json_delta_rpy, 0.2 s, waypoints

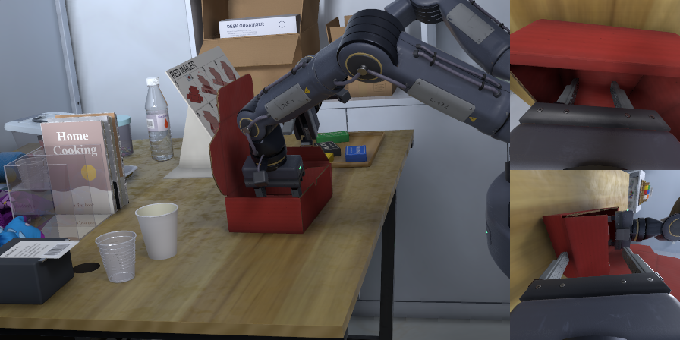R 568 -99 861, 7 83 -55, 5 55 83, 104. L 572 33 767, -3 -35 -94, 100 -7 0, 60. Base. Camera 160 1603 1296, 27 -93 -26, -96 -25 -10

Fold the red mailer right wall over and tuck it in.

{"right": {"position": {"x": -0.5, "y": 1.9, "z": -2.0}, "rotation": {"roll": 0.9, "pitch": 0.0, "yaw": 0.0}, "grip": 0.89}, "left": {"position": {"x": -0.6, "y": 1.7, "z": -7.9}, "rotation": {"roll": 0.4, "pitch": 0.0, "yaw": 0.3}, "grip": 0.55}, "base": {"forward": -0.3, "left": -0.3, "turn_left": 0.0}}
